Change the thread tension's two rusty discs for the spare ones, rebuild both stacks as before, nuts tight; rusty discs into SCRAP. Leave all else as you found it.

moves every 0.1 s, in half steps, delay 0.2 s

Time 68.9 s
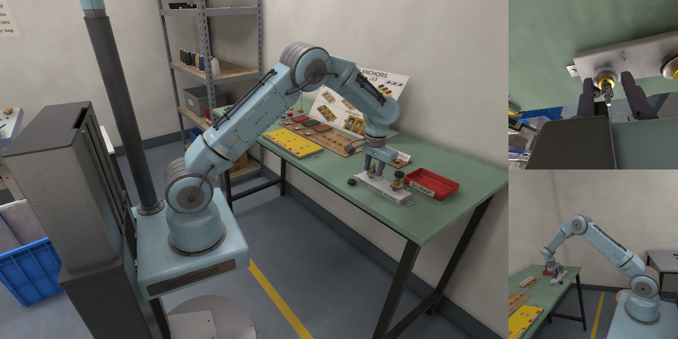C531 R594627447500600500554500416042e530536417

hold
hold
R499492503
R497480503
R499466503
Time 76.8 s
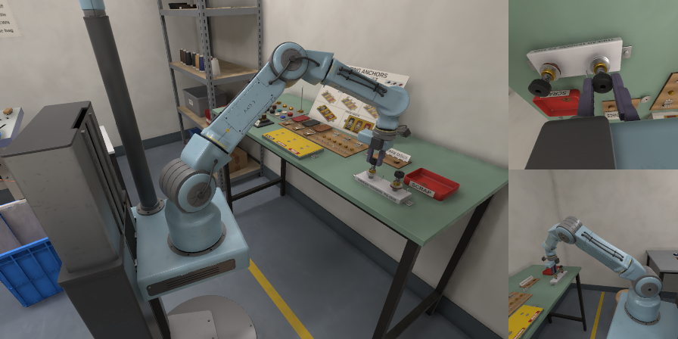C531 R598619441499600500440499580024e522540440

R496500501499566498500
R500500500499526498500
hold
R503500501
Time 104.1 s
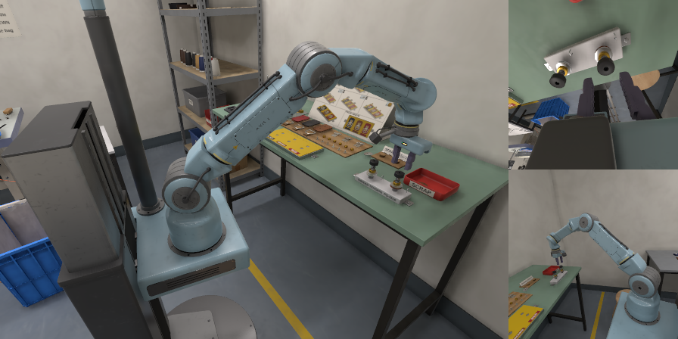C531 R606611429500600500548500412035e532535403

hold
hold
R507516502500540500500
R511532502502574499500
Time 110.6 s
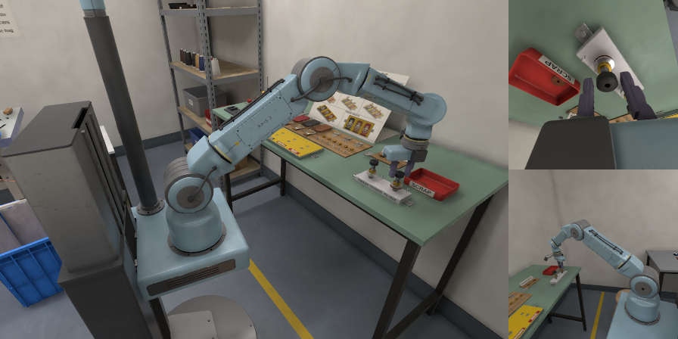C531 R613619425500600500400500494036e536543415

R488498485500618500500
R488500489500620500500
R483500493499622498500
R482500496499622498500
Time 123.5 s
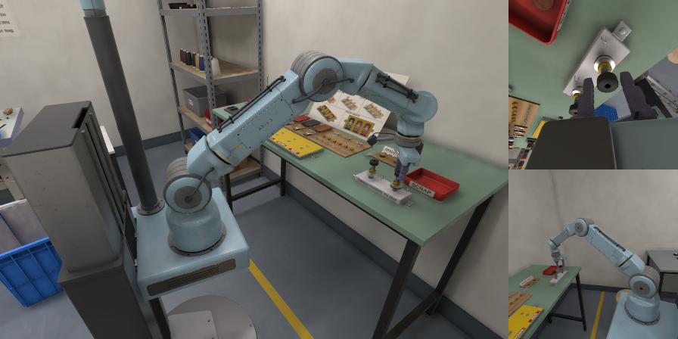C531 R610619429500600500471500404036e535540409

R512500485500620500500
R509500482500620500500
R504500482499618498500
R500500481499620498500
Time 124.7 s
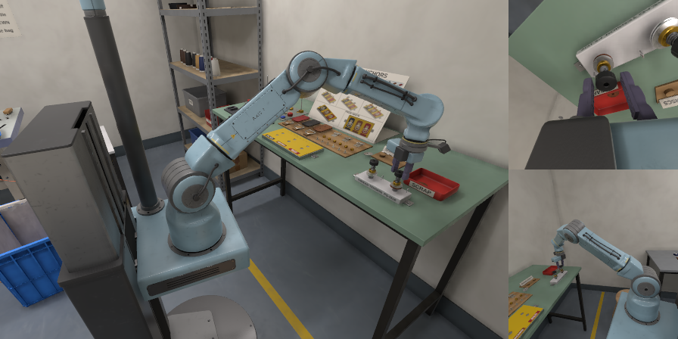C531 R610618420500600500474500597036e532543427

R502502506500498500500
R509500501498438501500
R513500502498396501500
R514502504500380500500
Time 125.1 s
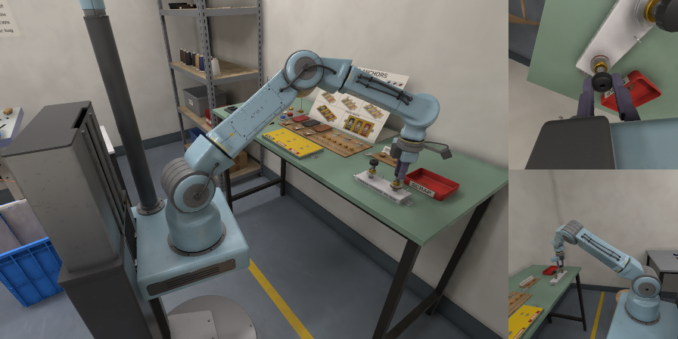C531 R608618421500600500509500600025e531544431

R513502506500378500490
R511502509500378500500
R510502511500376500500
R506502513500380500500
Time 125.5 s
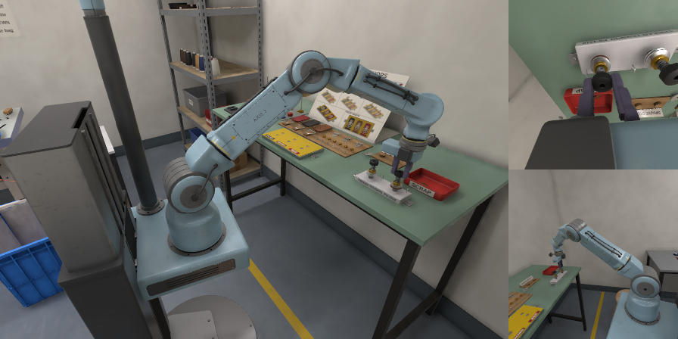C531 R611618422500600500430500571024e533542423

R505502513500378500500
R501502515500378500500
R498502513500378500500
R496502512501380502500
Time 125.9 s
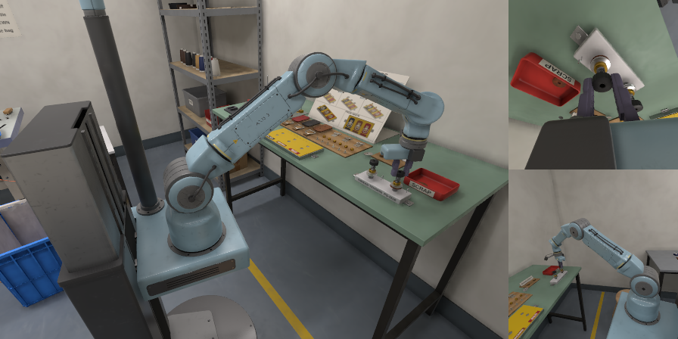C531 R611618425500600500400500490024e534541417

R493502511498382501500
R492502509498384501500
R490502508499382503500
R489502504498384501500
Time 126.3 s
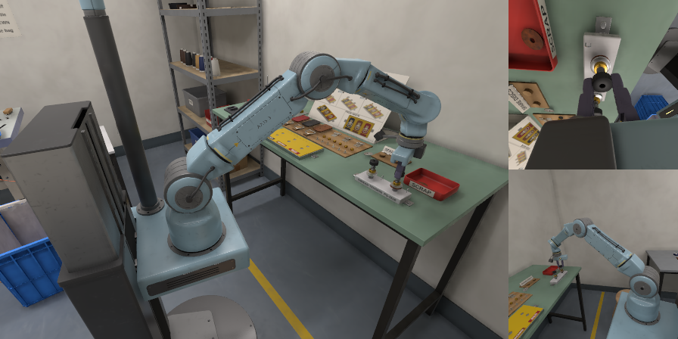C531 R610618427501600500444501417024e535540412

R488502502498382501500
R489502499498384501500
R490502497500384500500e503498461
R492504494500386500500
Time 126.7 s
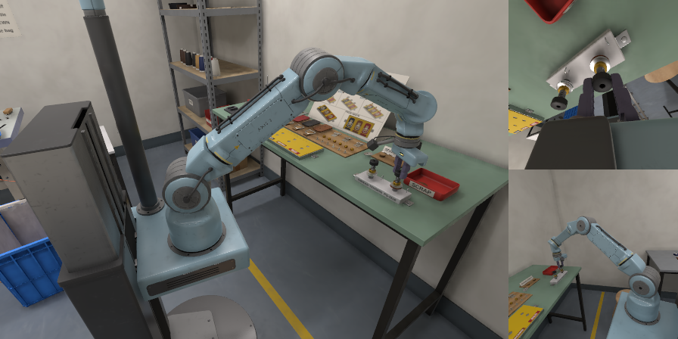C531 R608618427500600500515500401024e535538406

R493504492500386500500
R495504491498392501500
R497504491498390501500
R499504490500390500500
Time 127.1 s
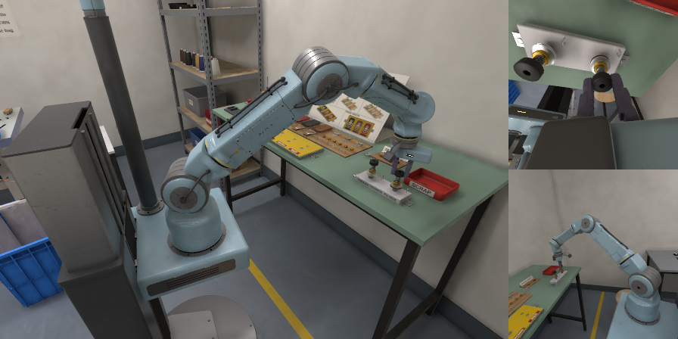C531 R606618426500600500584500445024e535537398

R501504489501392502500
R503504490499394503500
R505504490498396501500
R508504491500396500500
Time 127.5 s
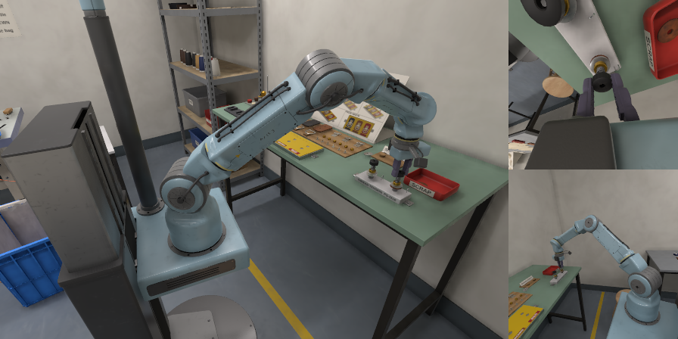C531 R606618424500600500595499533024e536538391

R508504493499396503500e514520472
R509504495499398503500e522534459
R508504497500420500500e519534457
R504504499500460500500e511522477
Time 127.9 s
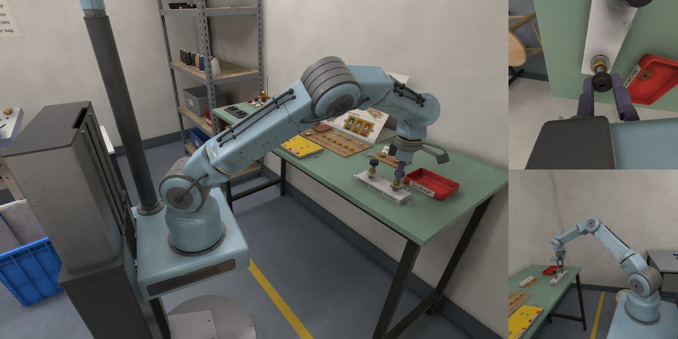C531 R607618422501600500546500589024e538541386

hold
hold
hold
R499504498498500501512
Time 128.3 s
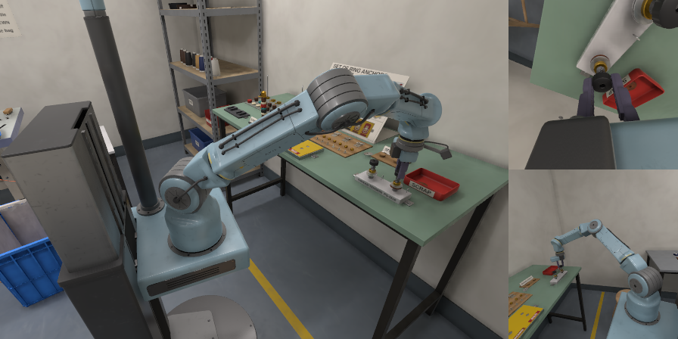C531 R608618421501600500520499598024e540545380

R499504496498508501500
R492504496500542500500e489478523
R489500498500580500500e479464537
R487496505500598500500
R490500508500598500500
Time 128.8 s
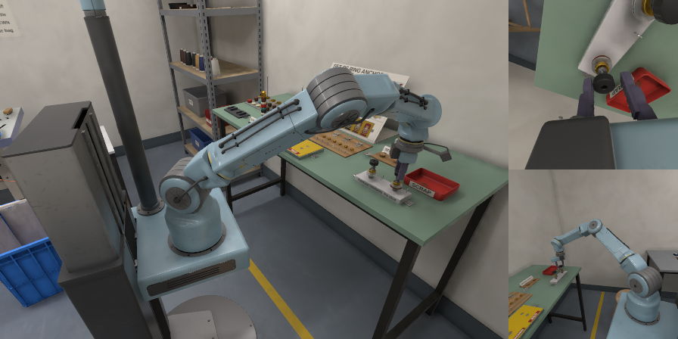C531 R607619421500600500532500595036e539544382

R491500510499600498500
R491498516499602498500
R494500515500602500500
R499500515500606500500
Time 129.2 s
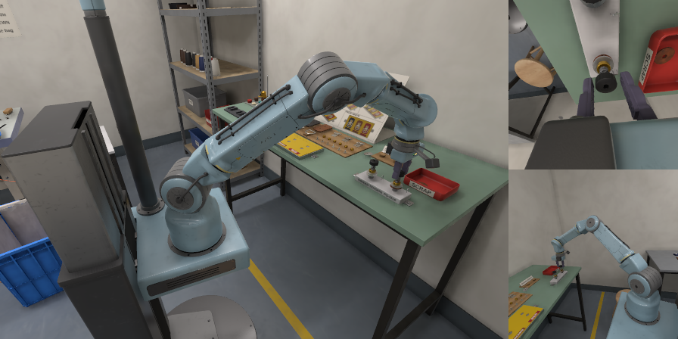C531 R605618422500600500583500556036e536539389

R501500516500606500500
R506500517499608498500
R510500516499610498500
R511500513500612500500
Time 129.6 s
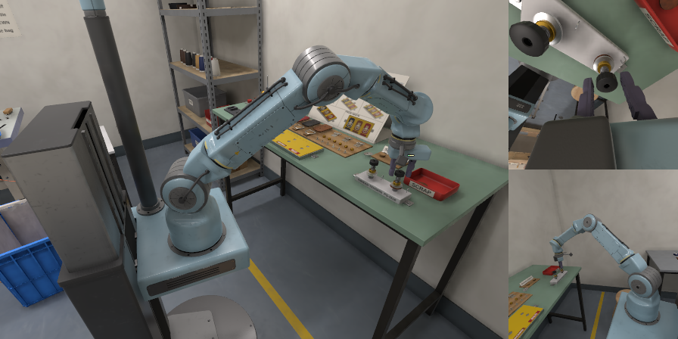C531 R604618426500600500596500472036e535537396

R514500510500612500500
R517500507500614500500
R516500505500614500500
R517500500500616500500
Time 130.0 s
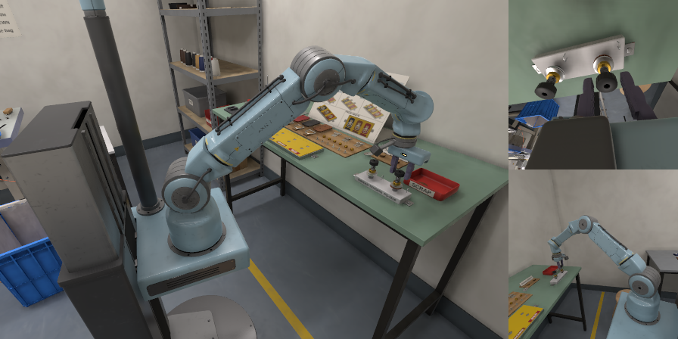C531 R606618428500600500554500416036e535538404

R518500496500618500500e506512523
R516500492500618500500e505512520
R514500487500620500500e503512522
R513500487499620498500e500510523
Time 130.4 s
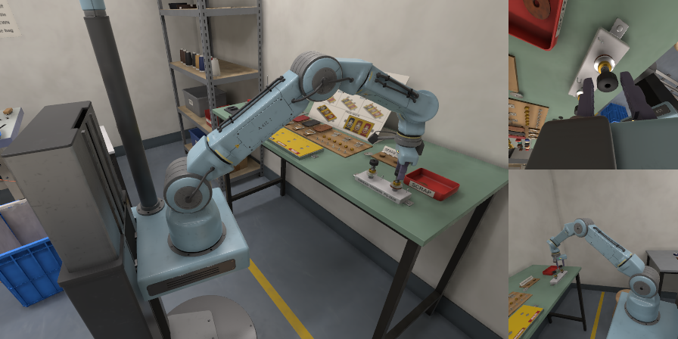C531 R610618429500600500471500404036e535540410

R507500485499618498500
R504500482500620500500
R500500481500620500500
R496500482500620500500
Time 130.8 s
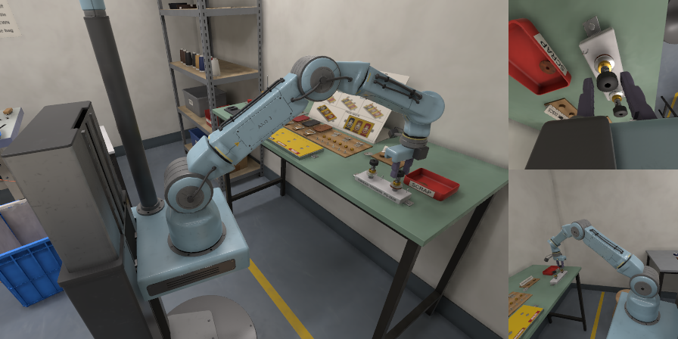C531 R613618426501600500404500474036e536542415

R492500484502618499500
R488500485501620497500
R485500488499618498500
R483498493500620500500
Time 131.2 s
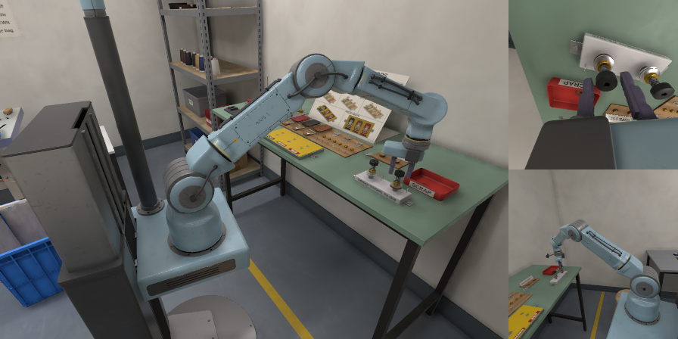C531 R612618422500600500420500560036e534543421

R482500498500620500500
R486500503500602500483
R492500507500556500500
R502500506500498500500
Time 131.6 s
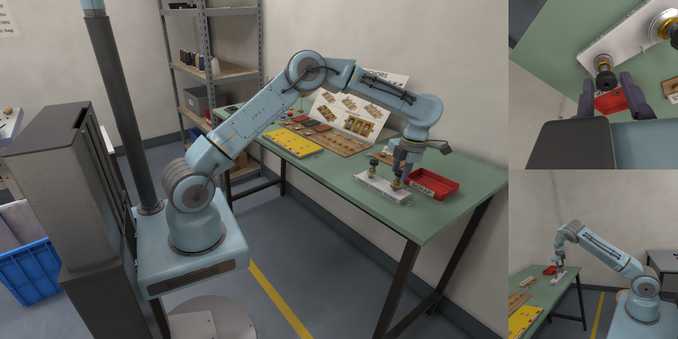C531 R609618420500600500495500600036e531543429

R507500502500440500500
R511500501500402500500
R511500502498390501500
R510500505500388500490
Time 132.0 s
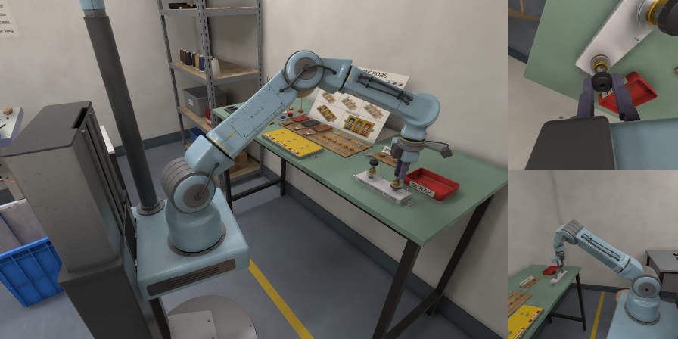C531 R608618421500600500500500600024e531543430

R511502507500388500500
R509502508498390501500
R508502510500388500500
R504502511500388500500
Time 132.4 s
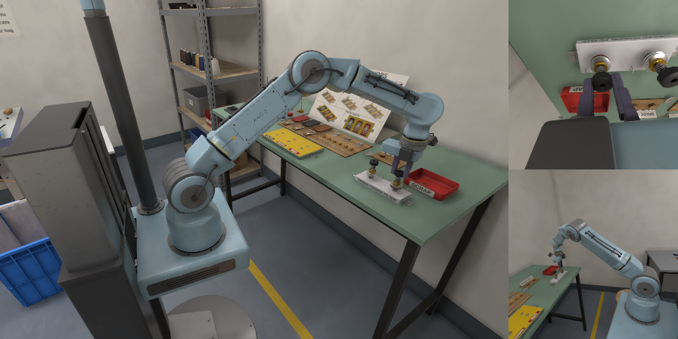C531 R610618422500600500434500575024e533542422

R502502512500386500500e508496468
R500502513498388501500e506496468
R498502511498386501500e505496473
R495502510500386500500
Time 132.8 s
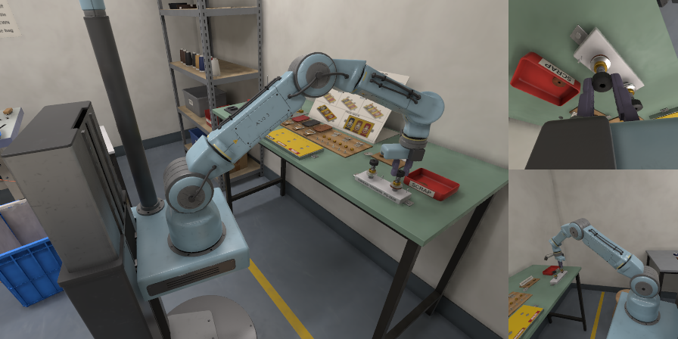C531 R611618425500600500400500491024e535541416

R494502508500386500500
R492502507498386501500
R491502505498386501500
R491502503498388501500
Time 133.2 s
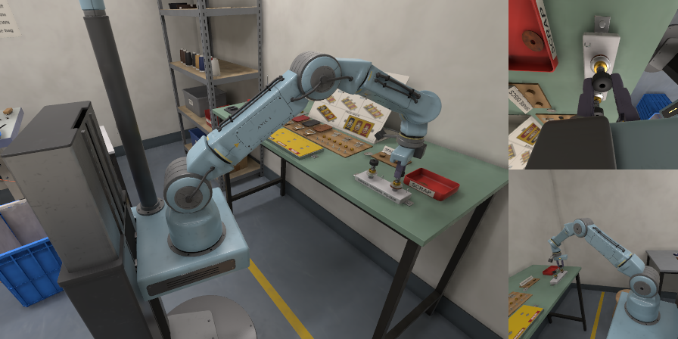C531 R610618427500600500440501420024e535540410

R490502501498386501500
R489502499498386501500
R490502497500388500500
R492500494500388500500
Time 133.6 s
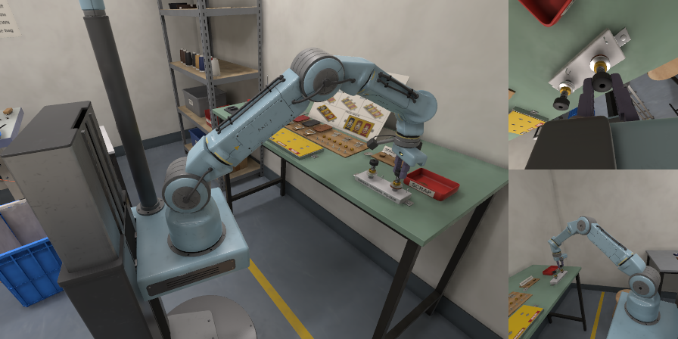C531 R608618427500600500521500402024e535538404

R493496492501392502500
R496492493500406500500
R497494497500446500500
R499498498500484500500
